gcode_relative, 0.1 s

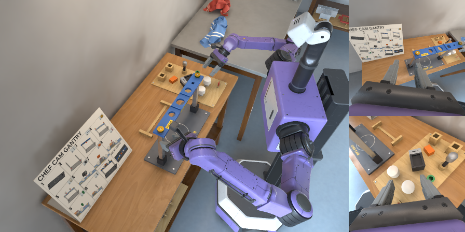R 388 -421 87, 56 37 -74, 54 -84 -1, 68. L 545 318 406, 52 -57 -64, -74 -67 0, 42. Camera 488 899 1269, 5 -63 -78, -100 -9 1

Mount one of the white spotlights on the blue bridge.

T1 G91 G1 X-1.3 Y-0.6 Z-1.0 A0.3 B-0.1 C0.2 S68.4
